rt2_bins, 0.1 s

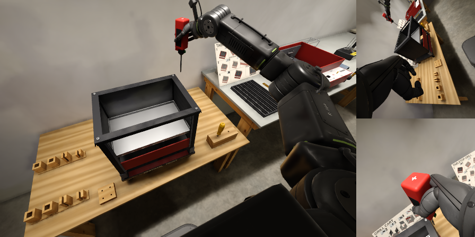R 731 -283 622, 52 68 -51, 76 -65 -9, 20, tips 0 20 101, 17 53 103, 4 53 103, -10 67 102, -25 65 91. L 314 512 490, 17 5 -98, -46 89 -3, 8, tips 14 -25 90, 14 -55 92, 5 -37 62, -8 -33 55, -18 -33 50. Base. Head -23 49. Camera 126 -29 857, 60 -26 -75, -40 -92 0

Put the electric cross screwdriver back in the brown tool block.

0 115 115 126 128 128 123 238 126 128 129 128 128 128 128 128 128 128 128 128 128 128 128 128 128 128 128 128 128 228 128 128 128 128 128 128 128 128 128 128 128 128 128 128 128 128 128 128 128 128
